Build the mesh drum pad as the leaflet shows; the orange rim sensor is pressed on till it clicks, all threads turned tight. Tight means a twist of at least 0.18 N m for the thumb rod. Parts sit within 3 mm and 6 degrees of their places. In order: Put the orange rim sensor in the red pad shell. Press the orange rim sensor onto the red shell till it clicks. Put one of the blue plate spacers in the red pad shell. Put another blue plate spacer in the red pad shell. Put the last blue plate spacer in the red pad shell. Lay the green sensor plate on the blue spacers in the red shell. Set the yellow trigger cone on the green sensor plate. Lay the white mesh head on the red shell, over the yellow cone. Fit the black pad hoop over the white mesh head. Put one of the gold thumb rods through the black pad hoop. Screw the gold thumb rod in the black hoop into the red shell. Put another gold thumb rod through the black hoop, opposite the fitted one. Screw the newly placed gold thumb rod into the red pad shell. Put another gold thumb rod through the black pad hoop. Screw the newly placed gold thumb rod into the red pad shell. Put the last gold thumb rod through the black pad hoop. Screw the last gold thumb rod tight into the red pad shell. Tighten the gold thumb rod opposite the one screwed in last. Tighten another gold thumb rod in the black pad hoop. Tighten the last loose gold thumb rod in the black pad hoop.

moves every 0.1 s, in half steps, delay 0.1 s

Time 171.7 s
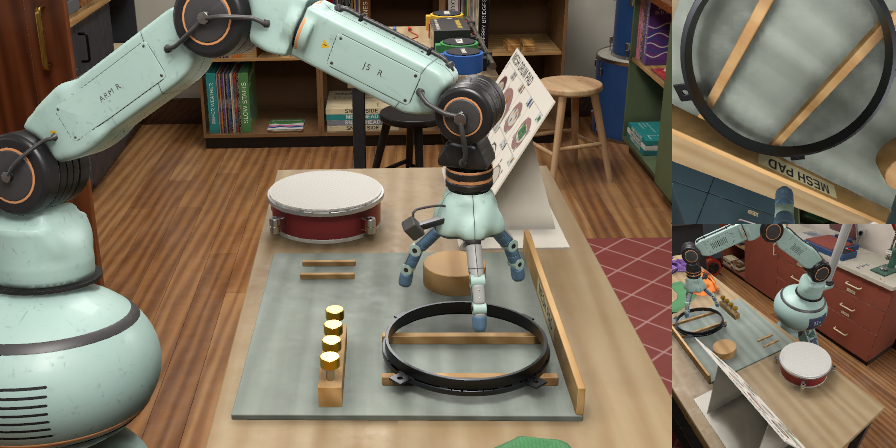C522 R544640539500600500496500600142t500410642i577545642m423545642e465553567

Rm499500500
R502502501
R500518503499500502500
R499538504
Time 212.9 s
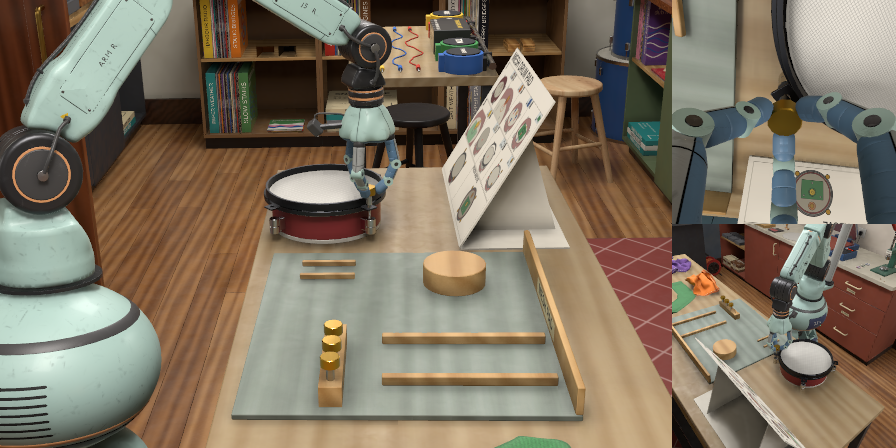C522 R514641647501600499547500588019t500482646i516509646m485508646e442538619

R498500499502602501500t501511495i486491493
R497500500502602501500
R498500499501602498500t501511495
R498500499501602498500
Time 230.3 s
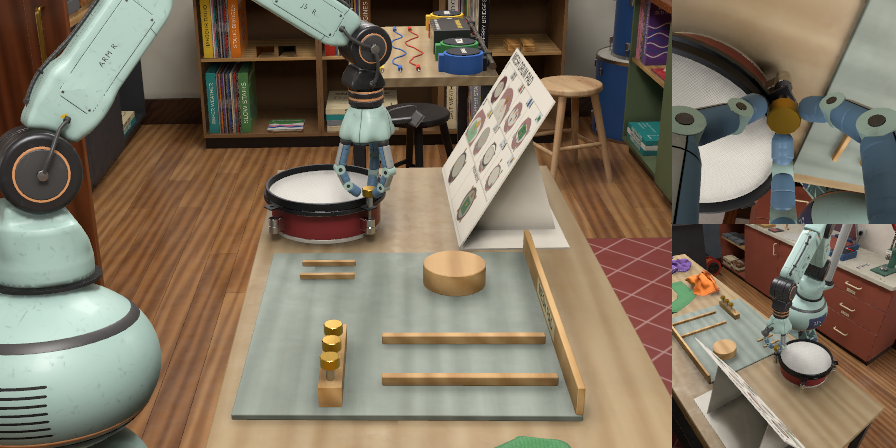C522 R513642648501600499481499402027t500477646i517511645m481510646e443539619

R500500500498390499500
R500500500500390500500
R498500499499390502500
R498500499497388500500
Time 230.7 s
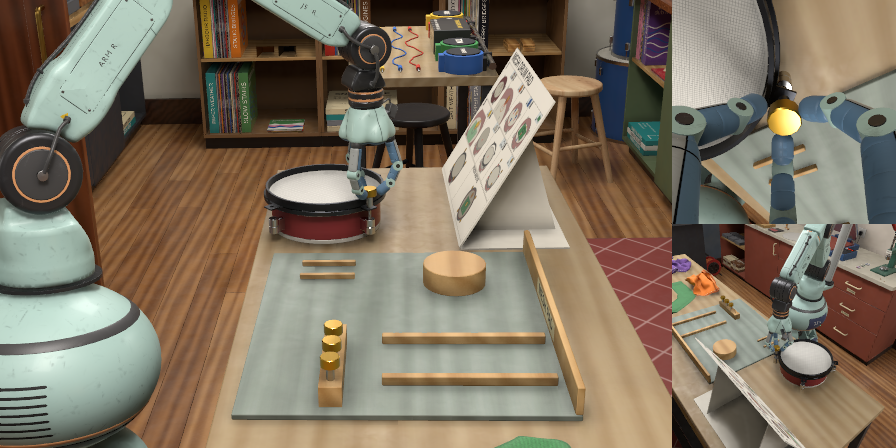C522 R513642647501600500559499419027t500477646i518511645m481510646e443538619

R500500500497390500500i500499499
R499500502499392502500
R500500500499390502500
R500500500498390499500
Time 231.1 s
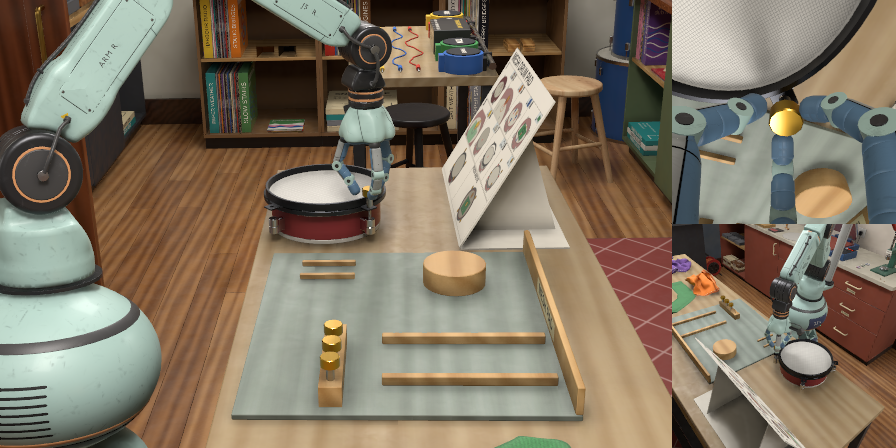C522 R513642648501600499599499489028t500477646i518511645m481510646e443539619

R500500500498392499500
R500500500497392500500i499499500
R500500500499390502500
R500500500499388502500
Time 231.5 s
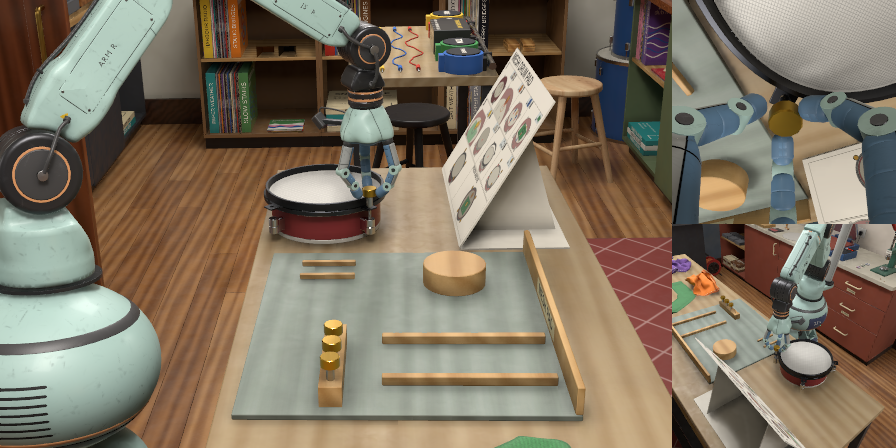C522 R513642647501600499576500565027t500477646i518510645m481510646e442538619

R500500500497390500500
R500500500497392500500
R500500500497390500500i500501500
R500500500500388500500
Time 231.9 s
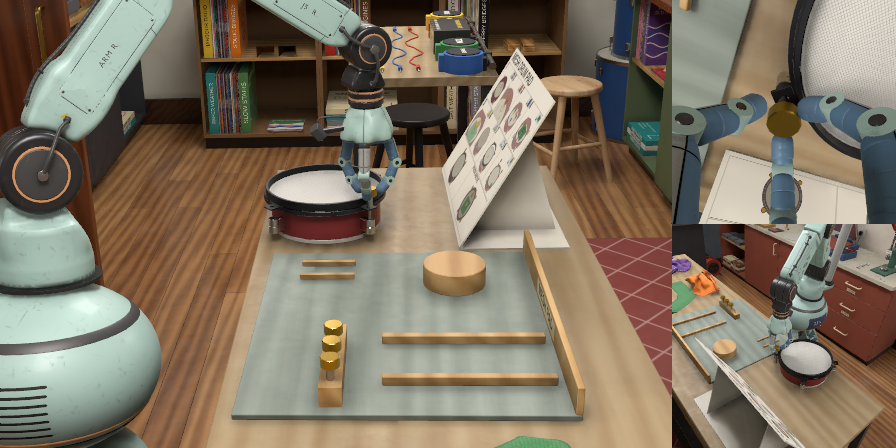C522 R513642647501600499504501600027t500477646i517510645m480510646e443539619

R500500500500390500500
R500500500497392500500i502501501m499501500
R500500500497390500500t500499500m499502500
R500500500497392500500i503501501
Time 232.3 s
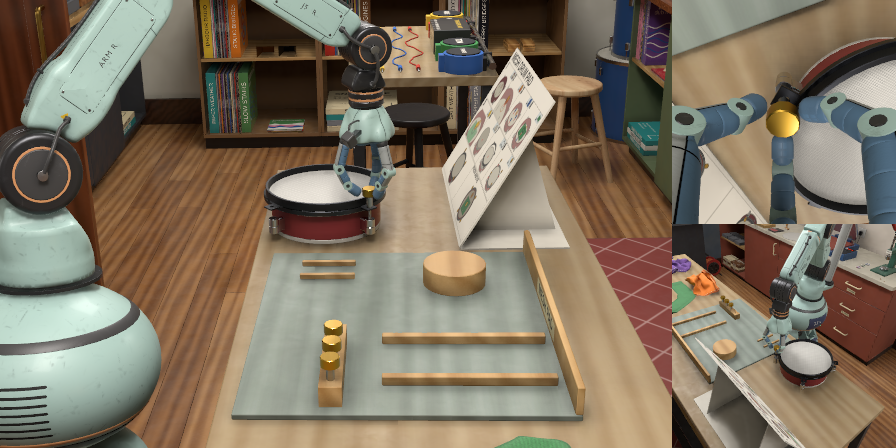C522 R513642647501600499430501571028t500477646i518511645m480510646e443539619

R500500500498388499500
R500500500500390500500
R500500500499416502500
R500500500499458502500
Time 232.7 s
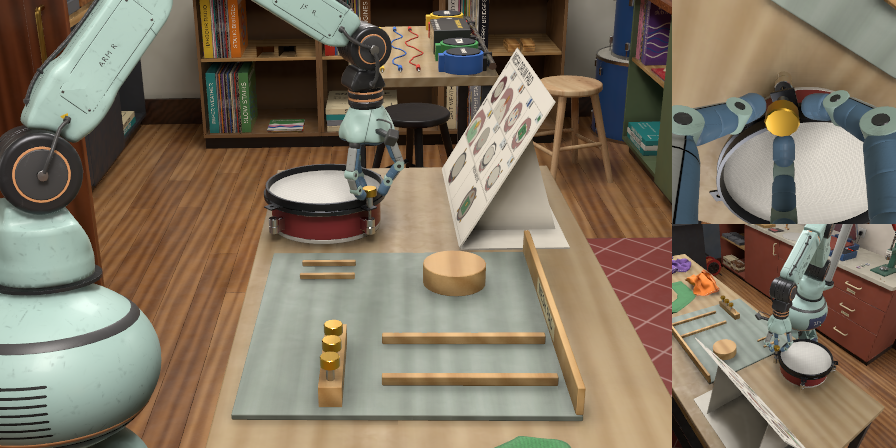C522 R513642647501600499400501499031t500476646i520512646m480512646e443538619

R500500500500490500500
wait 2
R500500500500500500500
Rt500504500i497498500m504498500
R500502500500502500500
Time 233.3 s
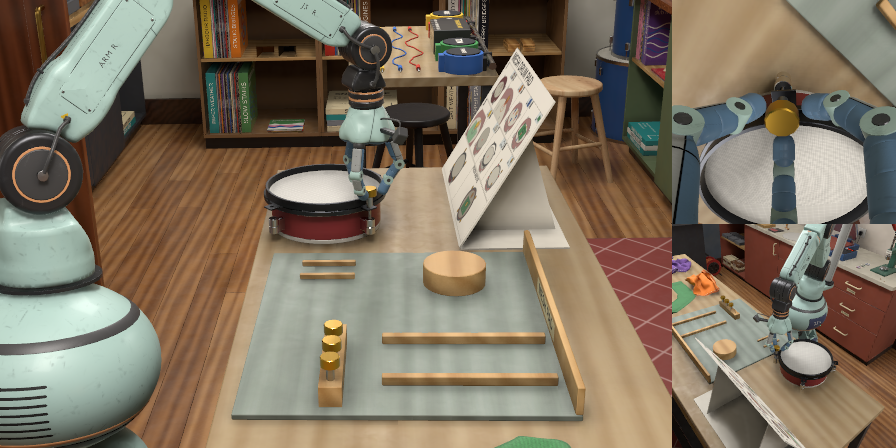C522 R513642647501600499401501488031t500476646i520512646m479512646e443539619

R500502500500512500500t500504500
R500502500500550500500t500501500i497498500m503498500
R500502500501588498500t500502499i498499499m502498499
R500502500501606498500t500506497i494496497m507496496
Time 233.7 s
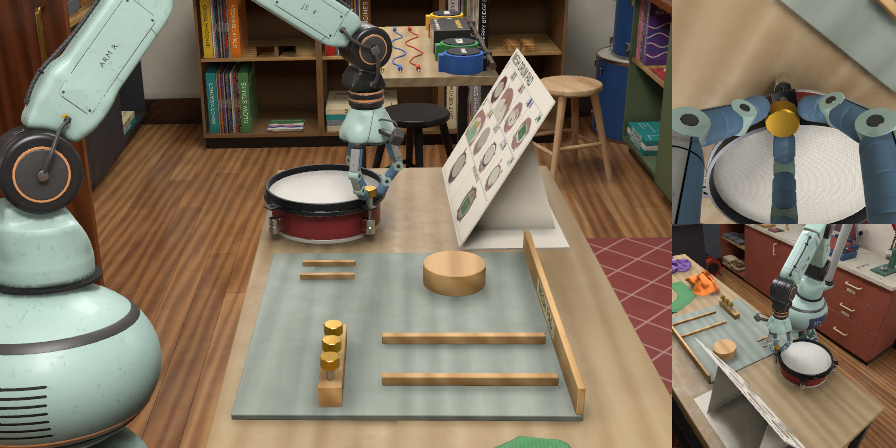C522 R513642647501600499400501505024t500479647i517510646m483510646e443539619

R500500500503610500500t500510495i489494494m512492493
R500500500503608500500t500511496i488493494m513491493
R498498499502608501500t500510496
R498498499502610501500i489494494
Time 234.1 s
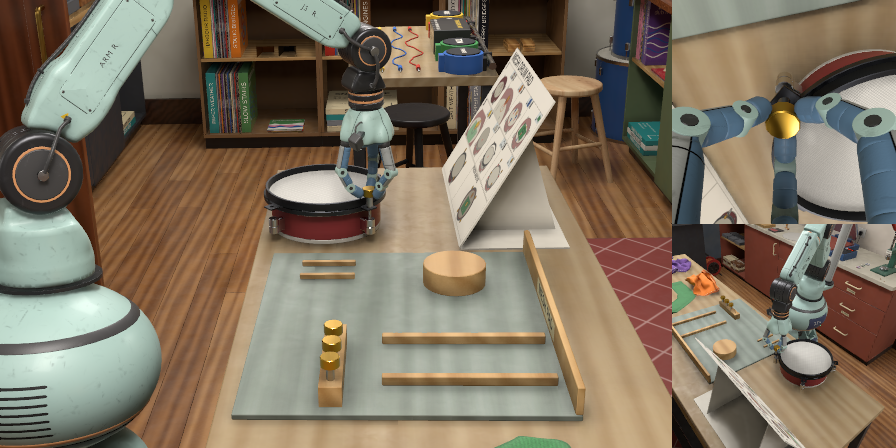C522 R514642648501600499434501575020t500481645i515508645m485510645e443539619

R498498499502612501500
R498498499501608498500m512491493
R498498499501610498500
R498498499503612500500
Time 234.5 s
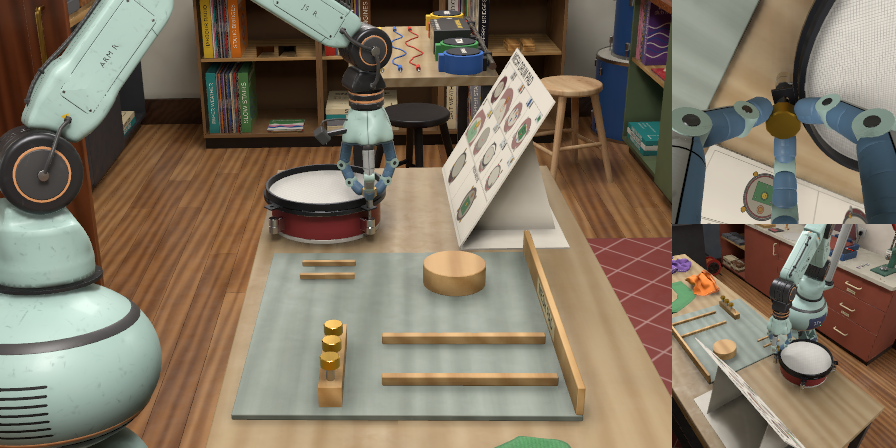C522 R514642648501600499510501600020t500482646i515509645m484510646e443539619

R500498497502612501500
R500498497502610501500
R498498499503610500500
R498498499501612498500i488494494m512489492
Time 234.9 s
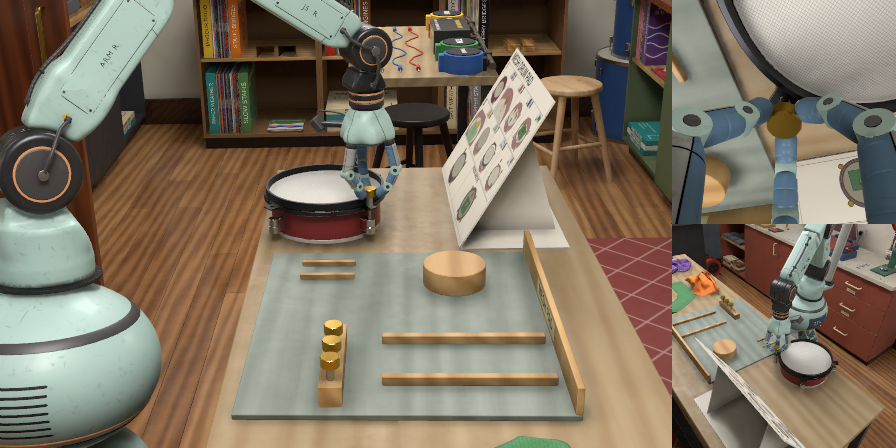C522 R514642648501600499579500561020t500482645i515509645m485511646e443539619

R498498499501608498500
R498498499503610500500
R498498499503612500500
R498498499502610501500
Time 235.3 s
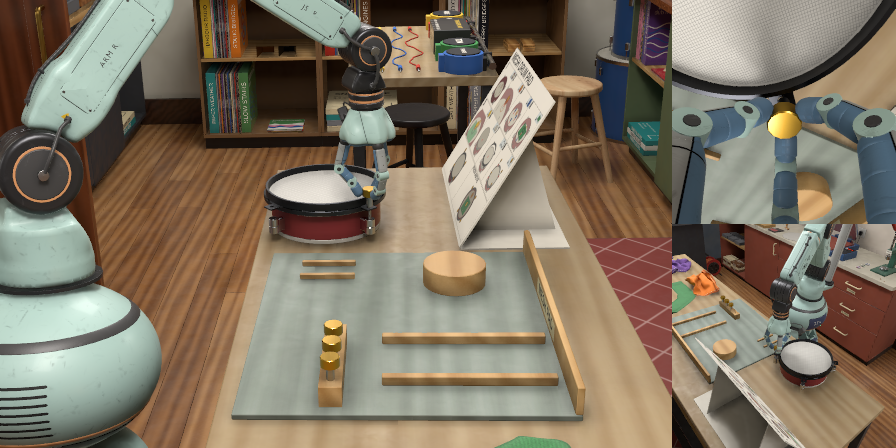C522 R514642648501600499598499482020t500482645i516509645m485511646e443539619

R498498499500608500500
R498498499501610498500
R498498499501610498500
R498498499503610500500i487495494m511489493
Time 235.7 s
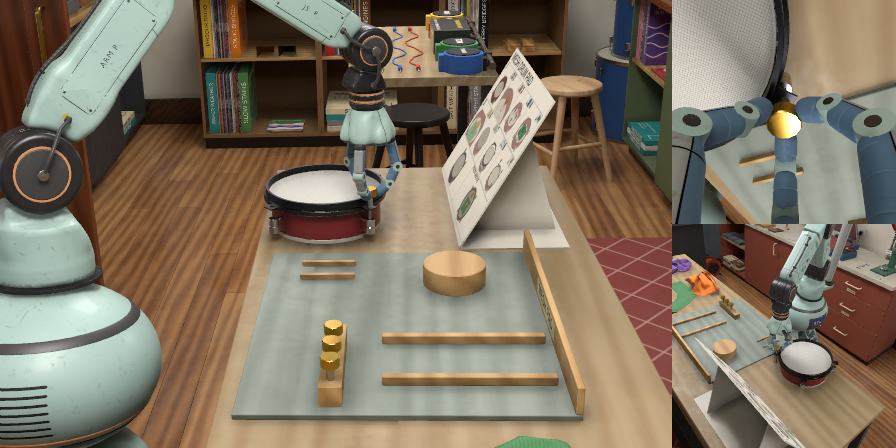C522 R514643648501600499553499415020t500482645i516509645m485510645e443539619

R498498499503612500500
R498498499501610498500
R497498500500608500500
R497498500502610501500
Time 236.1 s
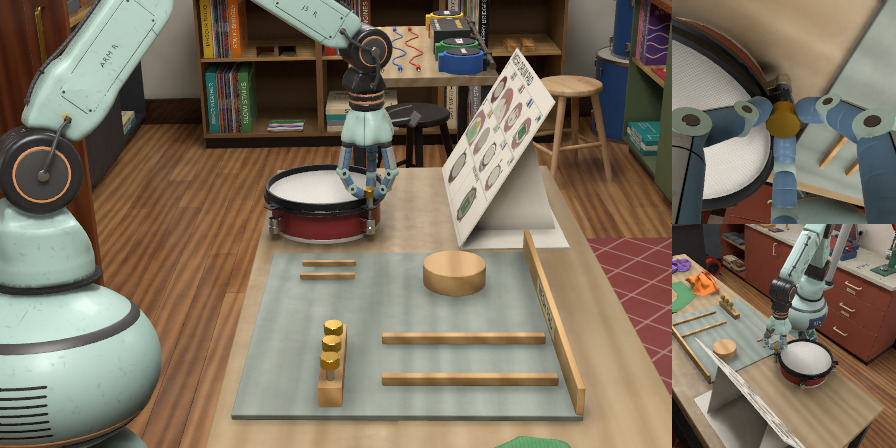C522 R514643647501600500475500403020t500482646i515509645m485509645e443539619

R498498499502602501500
R498498499500564500500
R497498500498524499500
R499498502500504500500t500508497i491497496m509492495
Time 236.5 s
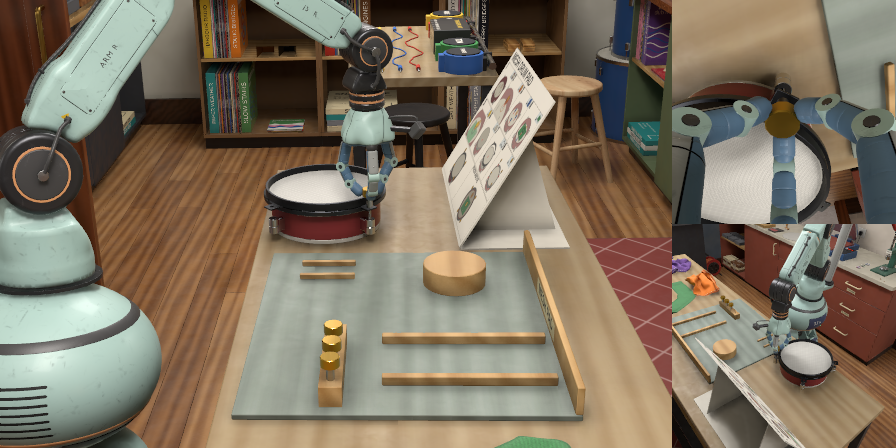C522 R514643647501600499419500441020t500481646i515509645m484509645e443539619

Rt500507497i492498497m508493496
R498498499500500500500t500508497i491497496m509492495
Rt500506497i493498497m507493496
R499498502t500505498i494498498m506494497
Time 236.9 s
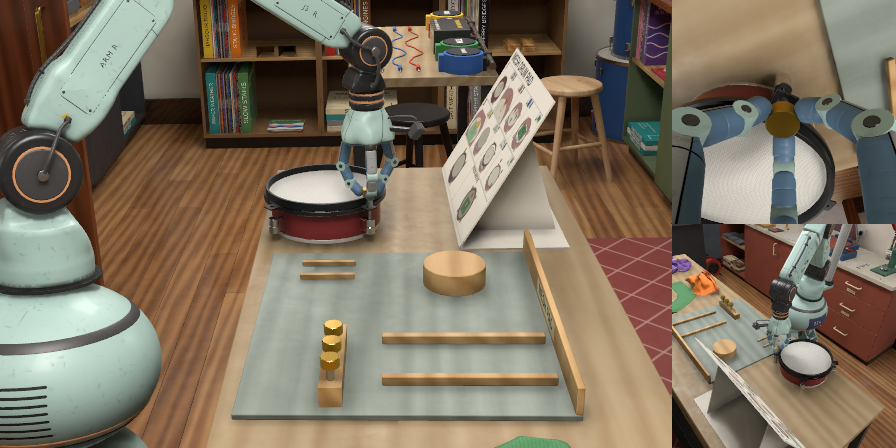C522 R514642647501600499418500442020t500481646i515509645m484509646e443539619

R499498502500496500500t500502499i498499499m502498499
R499498502500488500500t500499500i501501500m499501500
R499498502500452500500t500497500i503502500m497502500
R500498500500416500500
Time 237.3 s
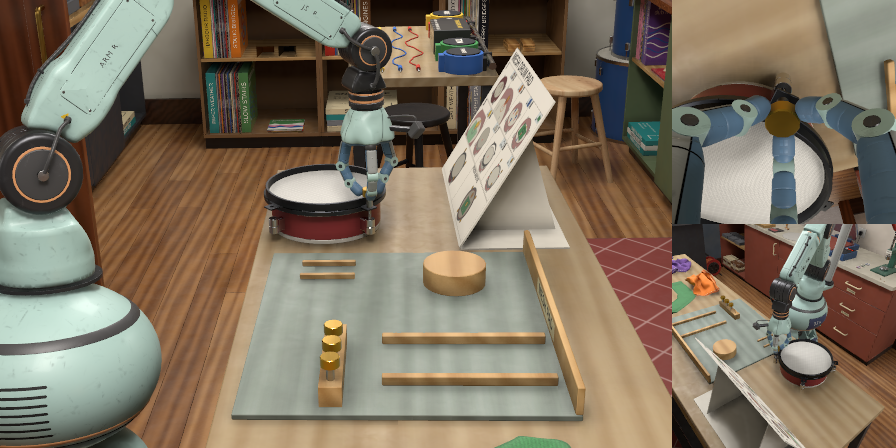C522 R514642647501600499421500439022t500480646i516509646m483509646e443539619

R500500500497398500500
R500500500497394500500
R500500500499394502500i501500500m499501500
R501500498500396500500t500499500
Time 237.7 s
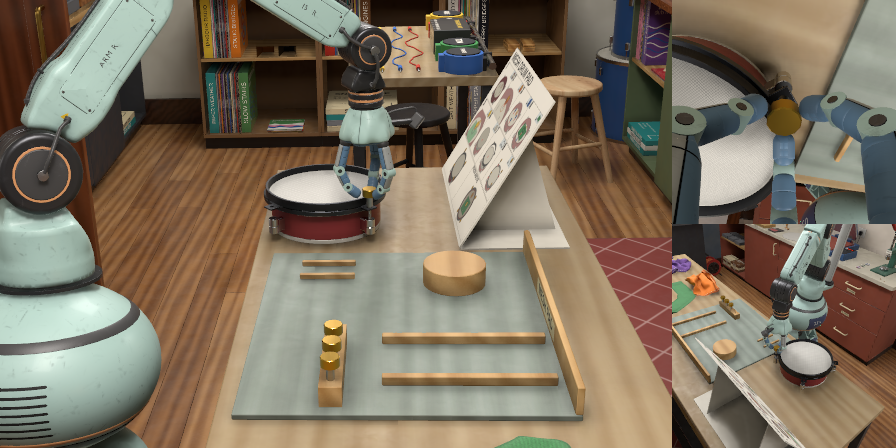C522 R513642648501600499479499402028t500478646i518511646m481511646e443539619

R500500500500394500500i501500500
R500500500497396500500m499500500
R500500500497394500500i502501501
R500500500499394502500m499500501
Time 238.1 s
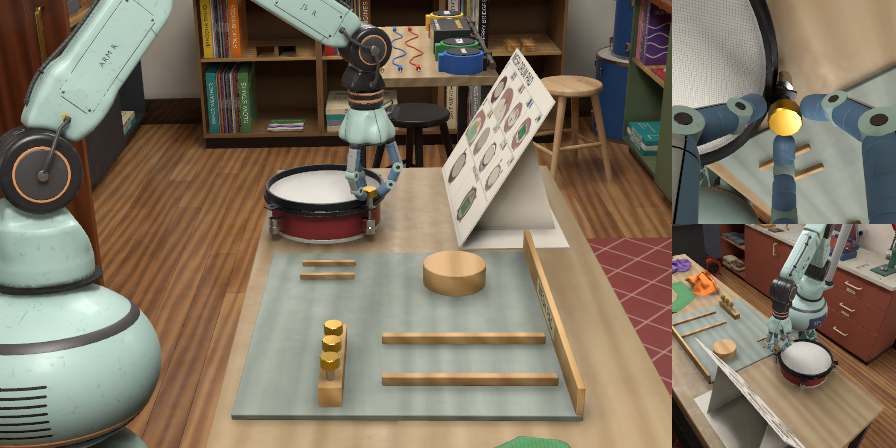C522 R513642647501600499554499416029t500477646i519511646m480511646e443539619

R500500500499394502500
R500500500500394500500
R500500500498394499500
R500500500497394500500
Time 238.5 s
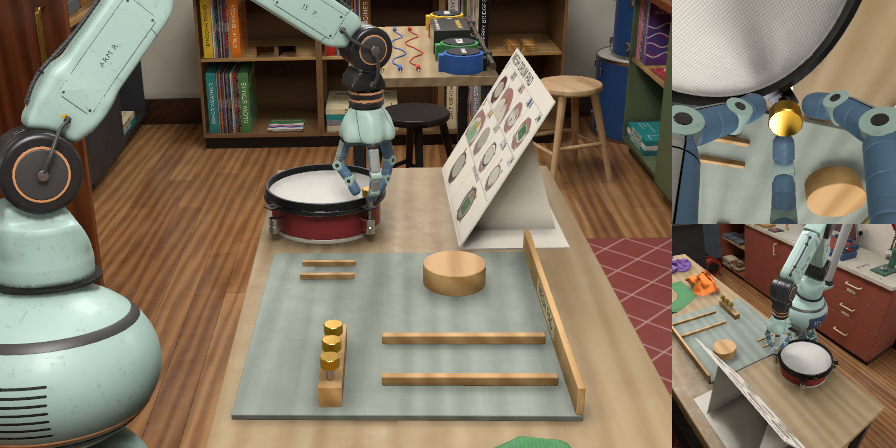C522 R513642648501600499598499479031t500477646i521512647m479512647e443539619

R500500500499396502500
R500500500499402502500
R500500500500438500500
hold
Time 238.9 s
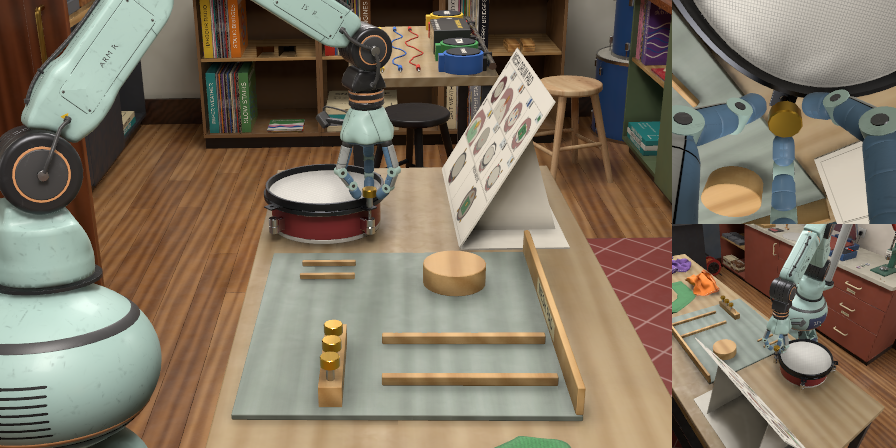C522 R513642647501600499585500553031t500477646i521512647m479512647e443539619

hold
hold
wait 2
R501502498
hold
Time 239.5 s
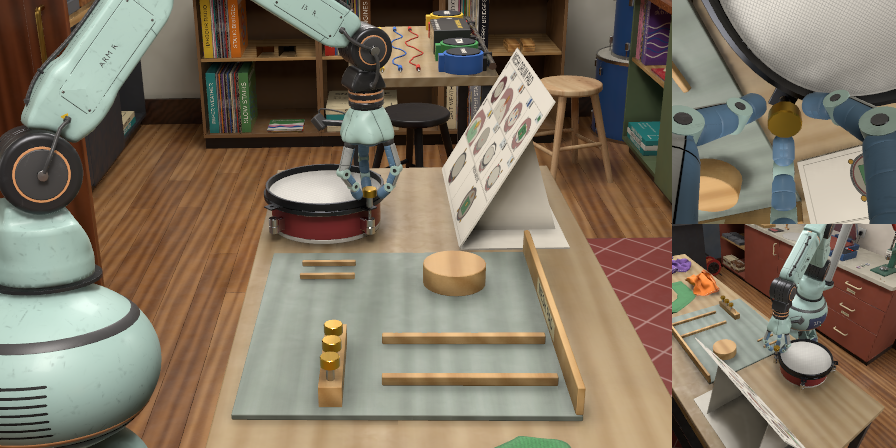C522 R513642648501600500580500561031t500477646i521512647m479512647e443539619

hold
hold
R498500499498502499500t500504501i496497500m505497500
R498502499500512500500
R499500502500546500500t500504501i495497500m505497500
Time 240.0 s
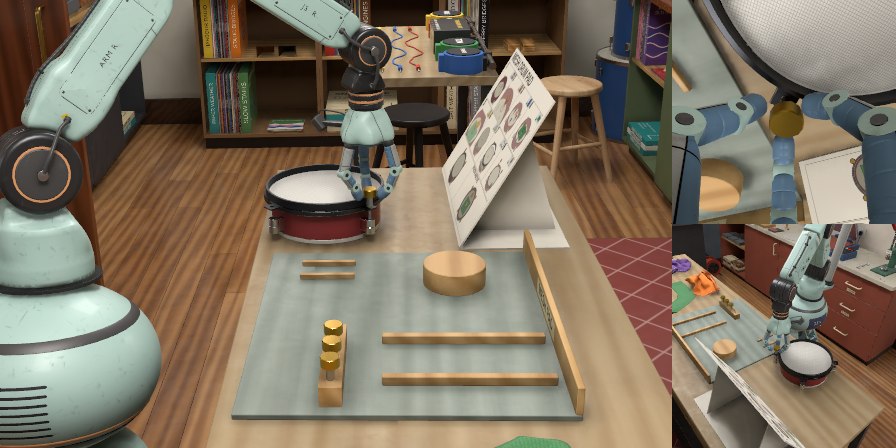C522 R513642647501600499581499559028t500478647i519511647m481511647e443539619

R500500500500582500500t500502499i497499499m503498499
R500500500503600500500t500505497i492496496m508495496
R500500500503600500500t500502499i497500499m502498499
R500500500503604500500t500501500m503498499
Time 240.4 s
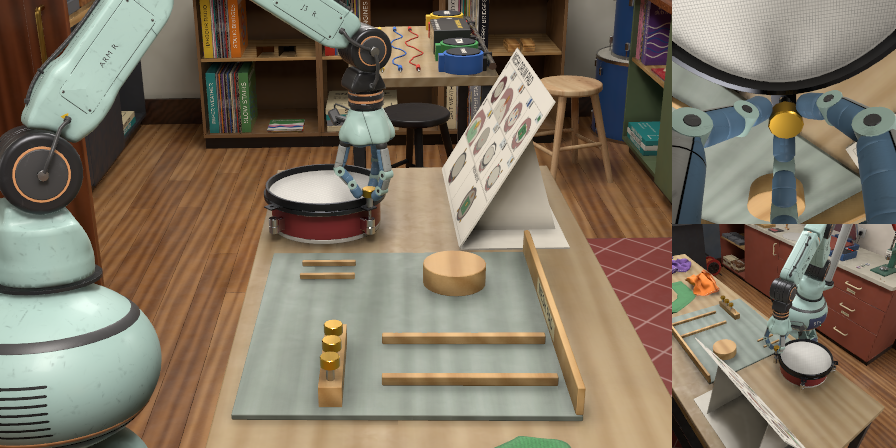C522 R513643647501600500600499504022t500482646i518508647m484510647e443539619

R500500500500604500500t500505498i491498496m508495496
R501500498500602500500t500510496i485494493m514492493
R501500498501604498500t500512494i482493491m516490491
R500498497503602500500t500511495m515491492
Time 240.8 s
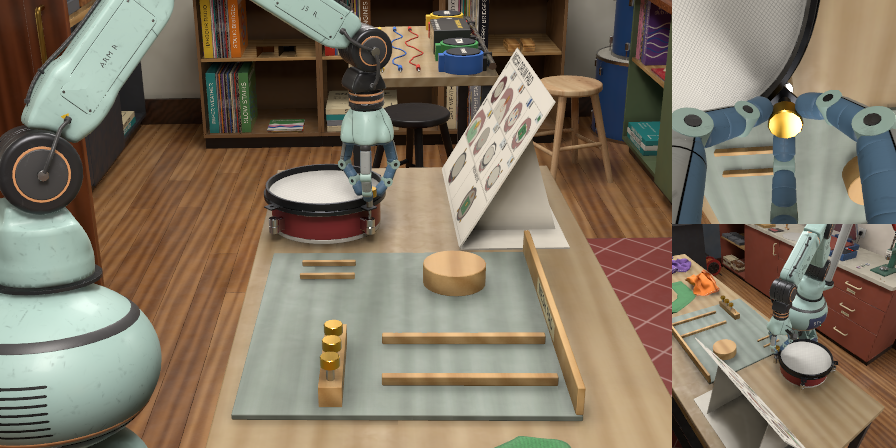C522 R513643648501600499574499433021t500482646i518507646m485509646e443539619

R500498497503602500500
R501498498501604498500
R500498497501604498500i483495492
R500498497501602498500
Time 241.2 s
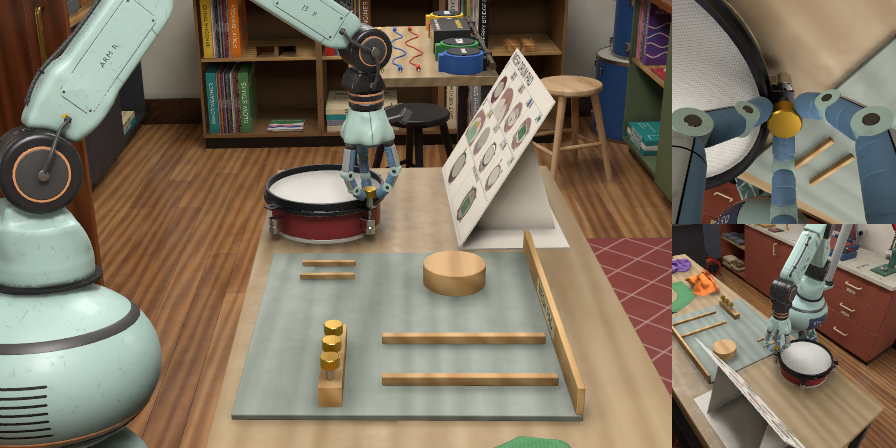C522 R514643648501600499506499400020t500482646i518507646m485508646e443539619

R500498497502602501500
R500498497502602501500
R500498497501594498500
R500498497501558498500
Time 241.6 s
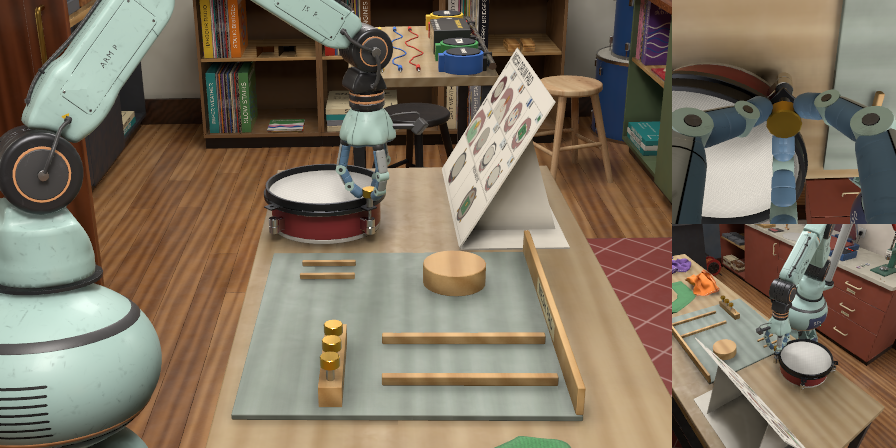C522 R514643648501600499436500423020t500482646i517507646m485508646e443539619

R500498497500522500500
hold
hold
R498498496500496500500t500509496i488497495m512494494
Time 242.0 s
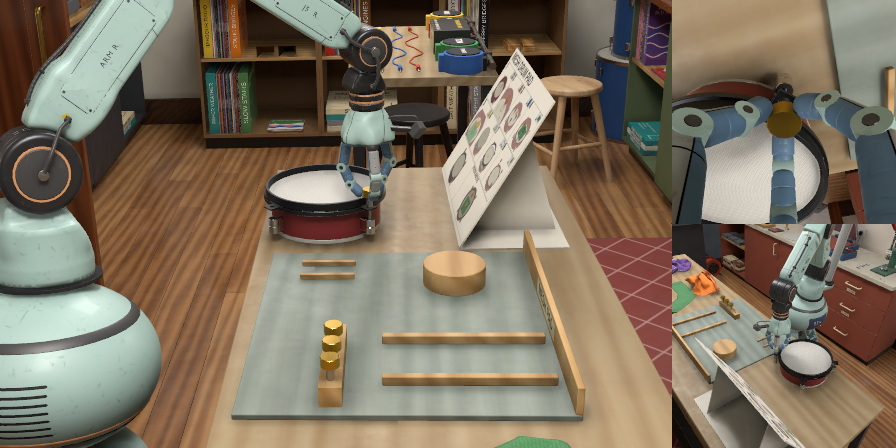C522 R514643648501600499424500436020t500482646i517507646m484508646e443539619

R500498497500492500500t500503499i496499499m504498499
R500498497500486500500t500499500i501501500m499501500
R498498499498482499500t500497500i503502500m498502500
R498500499498488499500t500496500i504502500m497503500
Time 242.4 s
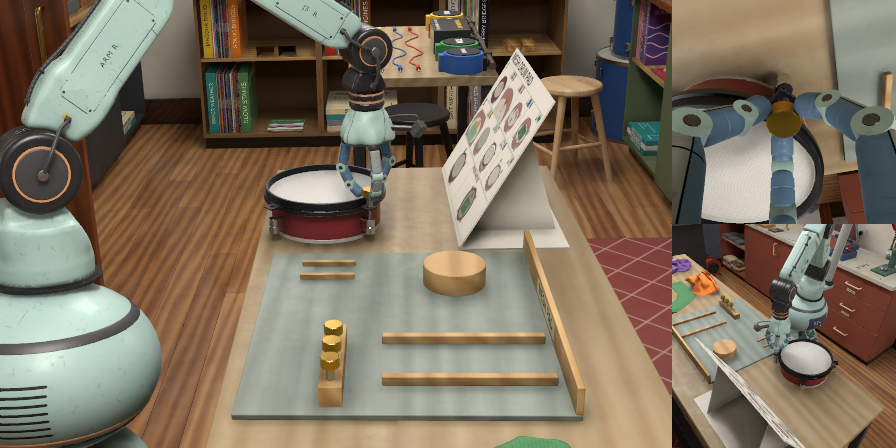C522 R514643648501600500428500430023t500480647i518507647m482508647e443539619

hold
Ri501501500m498501500
Ri500501500m498501500
R500496500t500499500i500502500m498502500
R500480500i501503500
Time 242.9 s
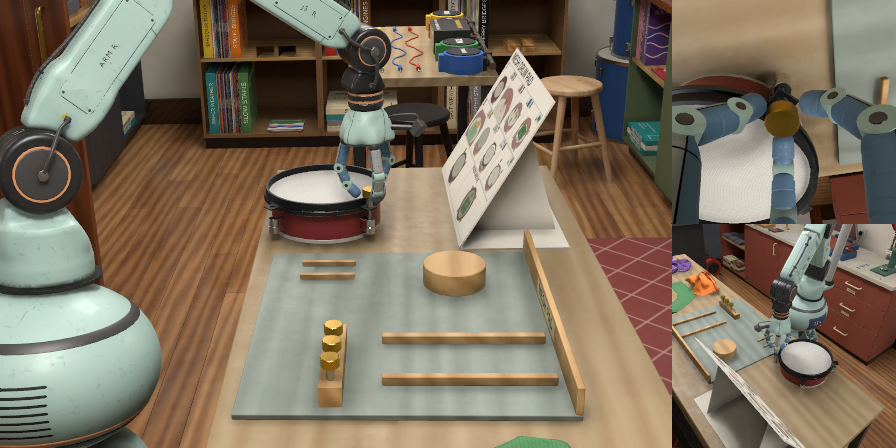C522 R513643647501600499431500428030t500477647i521509646m480511647e443539619

R500460497t500499500
R498434489503496492500t500499500
R496418475507494483500i500501500
R490422456509494474500
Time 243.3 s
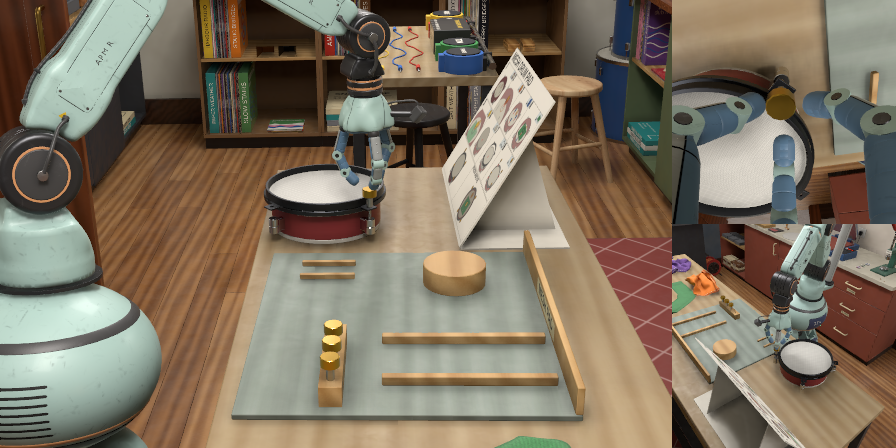C522 R513635646503600500431502427033t500476647i522512646m478512647e439535617

R488440442510492470500
R488454432508492466500
R487464423504494464500
R484468417502494464500
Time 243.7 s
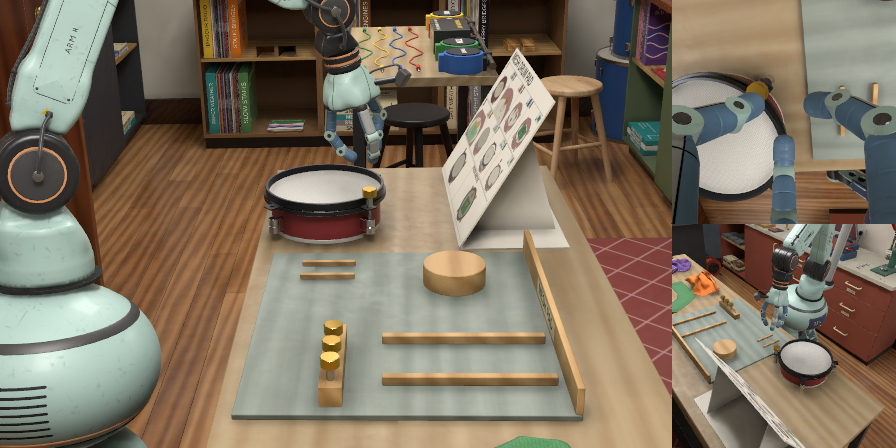C522 R512621635525597508438522425034t500475647i522512647m478513647e422523608

R484472411497494463500
R484480404492496467500
R484484397488496469500
R483490395485496477500
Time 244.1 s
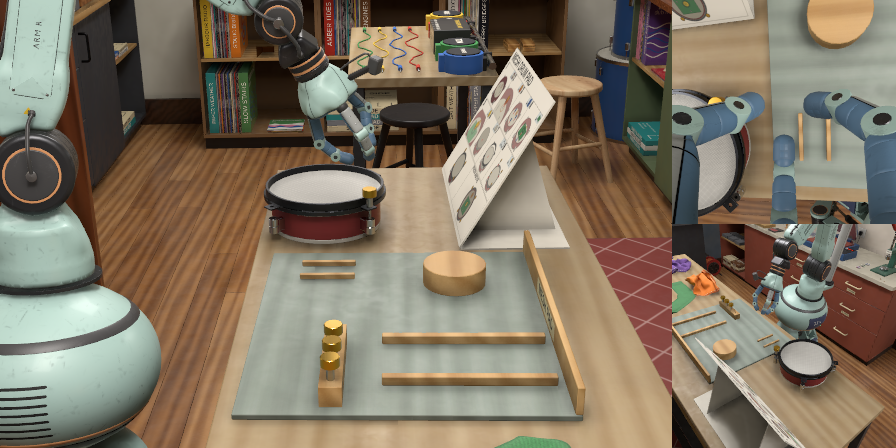C522 R510615616549587510450537422034t500475647i522512647m478513647e405517600

R483494395481498486500
R485500395479498495500
R485504395478498503500
R487508393479498512500
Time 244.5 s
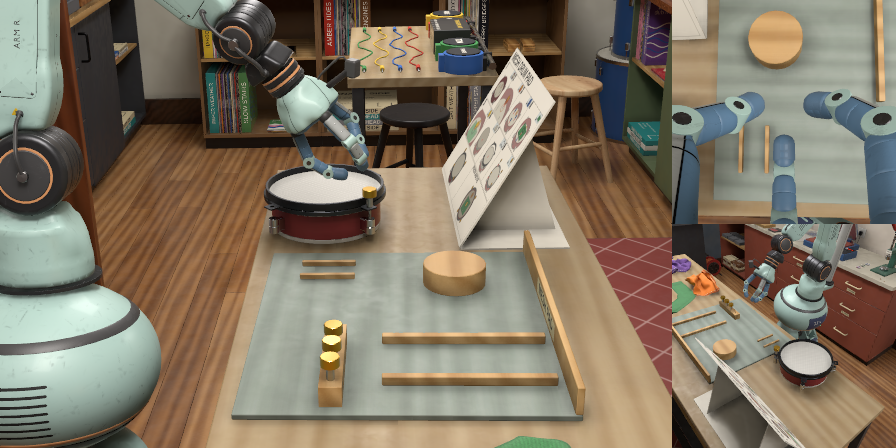C522 R507613594560580502457534416034t500475647i522512647m478513647e397516598

R488512395481496519500
R490518398485496527500
R492522400488496533500
R491526407493496537500
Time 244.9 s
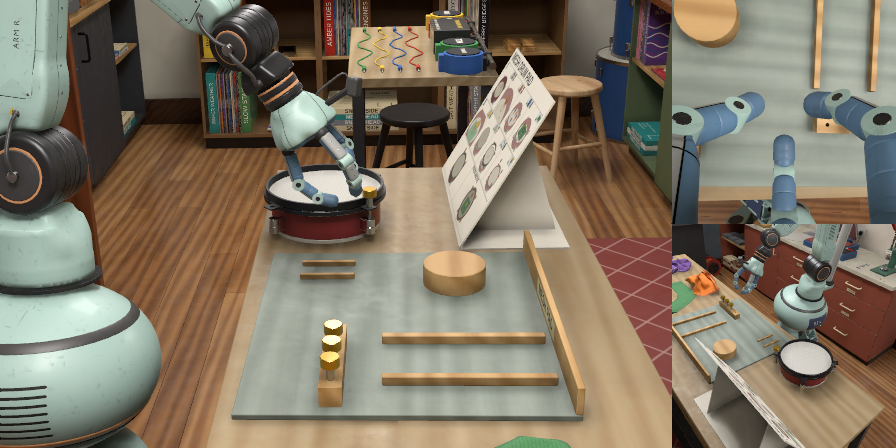C522 R504615571550586493457517411034t500475647i522512647m478513647e402516596

R491530414497494538500
R494536421503494537500
R494544426506494536500
R495558432508492536500
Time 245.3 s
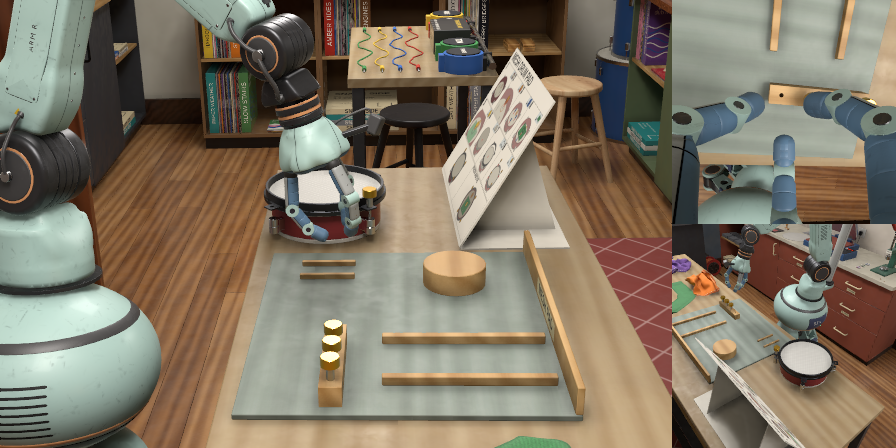C522 R501622552525596492458504409034t500475647i522512647m478513647e417519588

R494568441509492532500
R497566460508494523500
R498554479505496514500
R499530492502498507500
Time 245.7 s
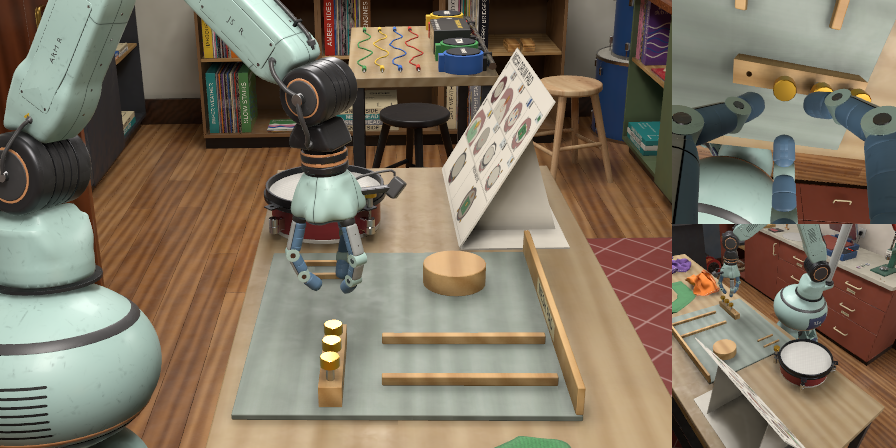C522 R500635539503600499463500407034t500475647i522512647m478513647e435526576

R498510499
hold
hold
R498526503498500499500
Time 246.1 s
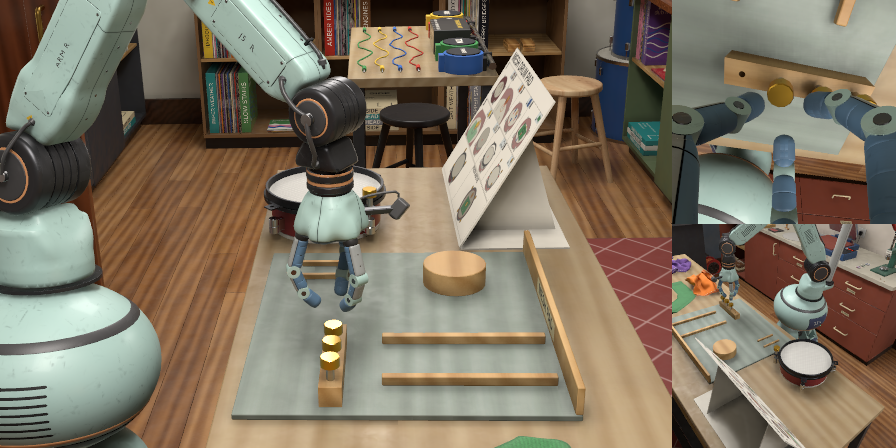C522 R499639538499600501464500407034t500475647i522512647m478513647e438528574

R496550505
R496554505498502499500
R500542503
R499524502
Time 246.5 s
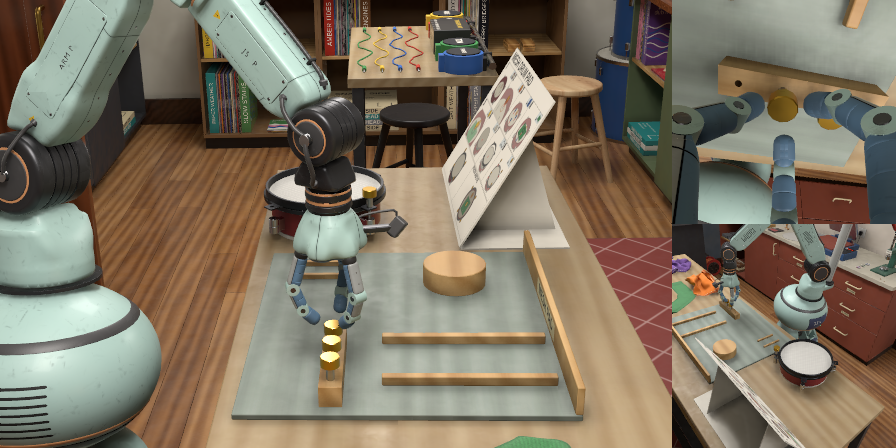C522 R499647539500600500463500407034t500475647i522512647m478513647e441530573

hold
hold
hold
Rt500505500i496498500m505497500
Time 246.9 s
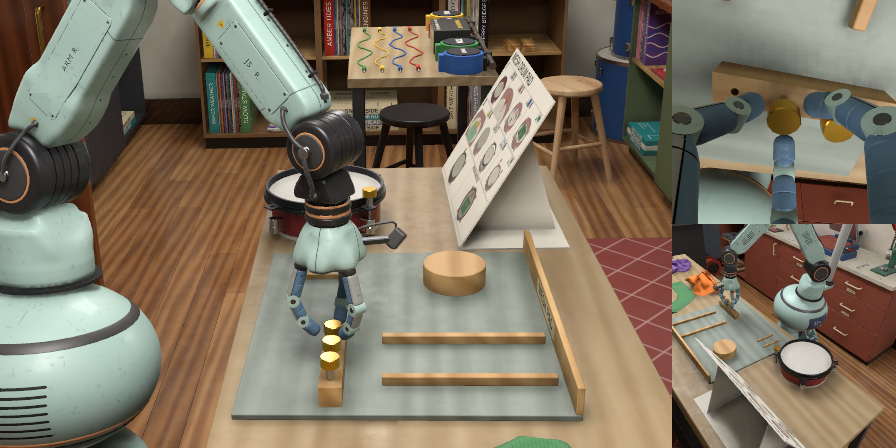C522 R499650539500600499463500407034t500475647i522512647m478513647e443531573

hold
Rt500505500i496498500m505497499
Rt500505500i496497500m506497499
Rt500505500i496497500m505497500
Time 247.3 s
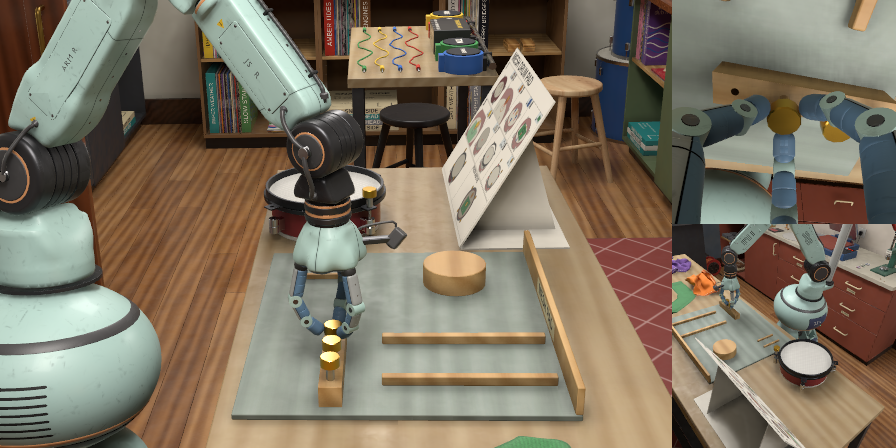C522 R499650539500600499463500407024t500480647i518511647m483510647e443531573

Rt500501500i498499500m501500500
Rt500506497i493496496m507495496
Rt500511494i486492492m514491491
Rt500514493i484491491m517490490
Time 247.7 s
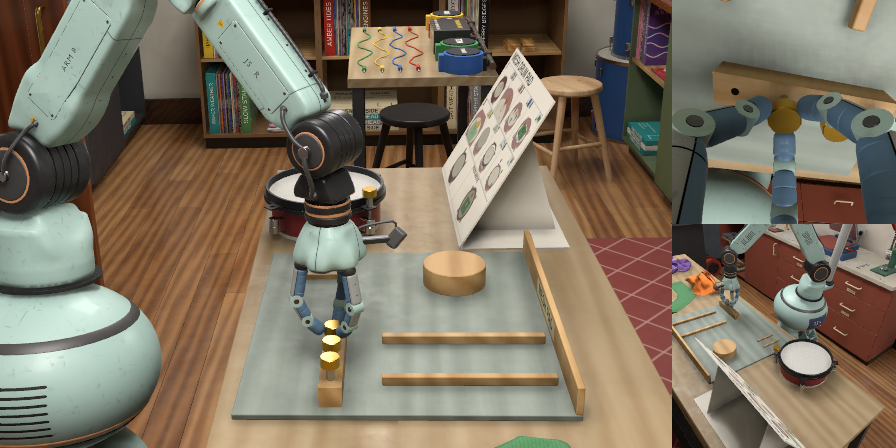C522 R499650539500600499463500407021t500482647i517510647m484509647e443531573

Rt500511495i487493493m513492492
Rm513492493
hold
hold
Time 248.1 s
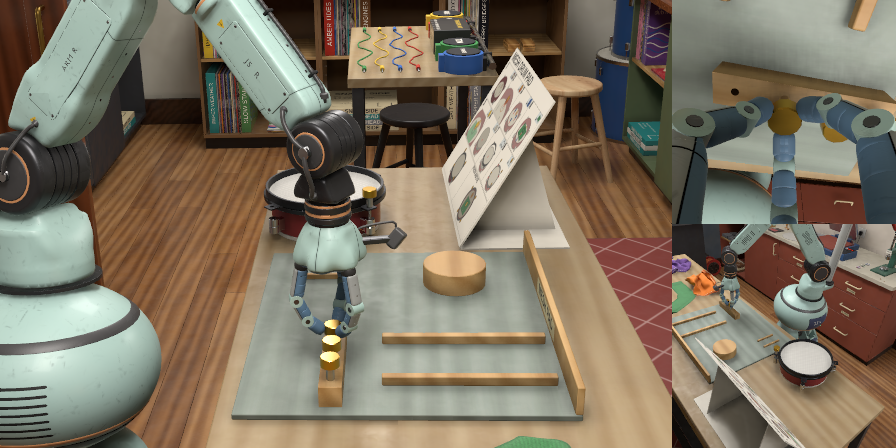C522 R499650539500600499463500407020t500482646i516510646m485509646e443531573

hold
R500496500
R500488500
R500480500
R500476500
R500472500
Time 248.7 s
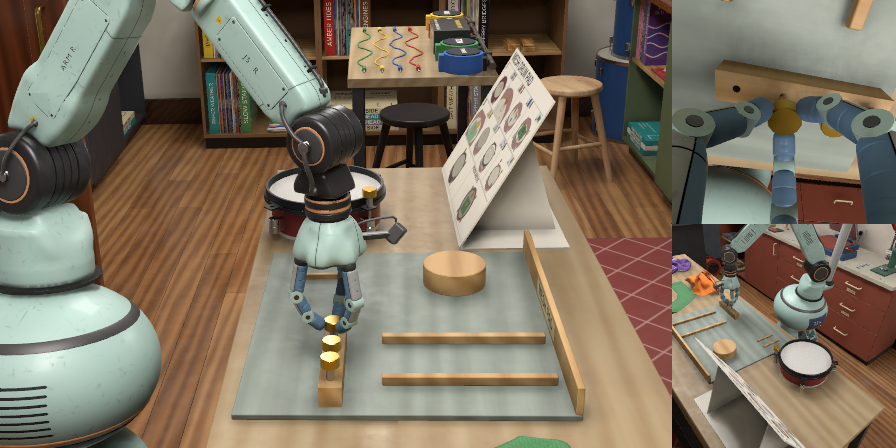C522 R499648539501600499463500407020t500482646i516510646m485509646e441530573

R500468500t500511495i486491493m515491492
R500466500t500513494i484490491m517490490
R500464500t500514493i483489490m519489489
R500462500
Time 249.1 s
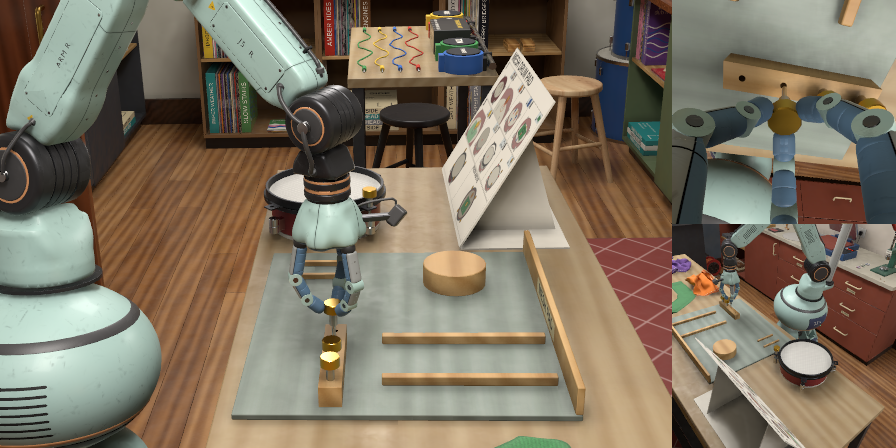C522 R499641539501600499463500407020t500482646i516509646m485509646e438528575

R500468500
R500478500i482490490
R500490500
hold
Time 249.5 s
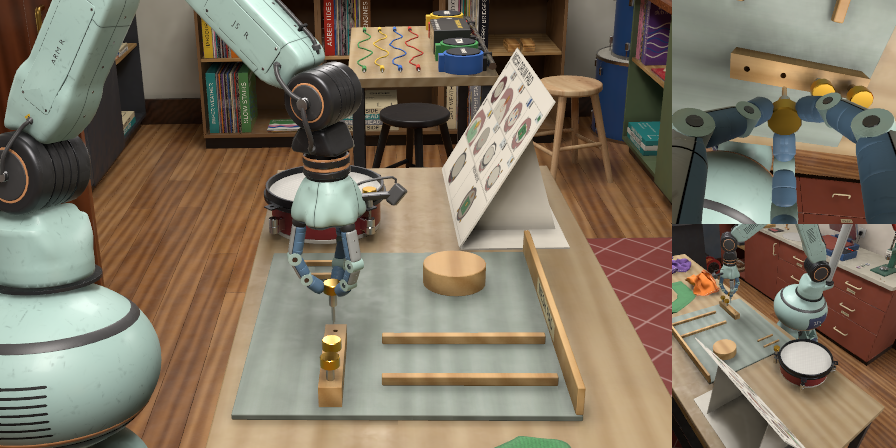C522 R499634539500600499463499407019t500483646i516509646m485509646e435526576

hold
R500496507500490497500
R497490520496480495500
R493486540494474491500
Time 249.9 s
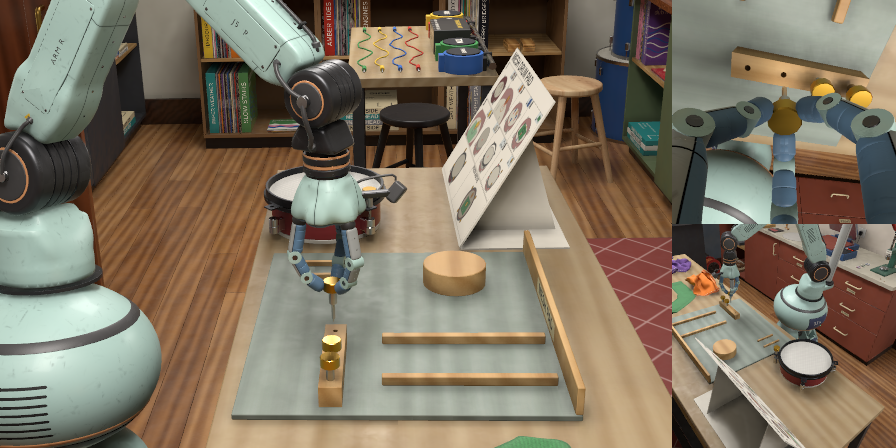C522 R499634540501600499466500406019t500483646i516509646m485509646e434526576

R490484557494470488500
R486484569495468486500
R486486577493466485500
R484488583493466485500
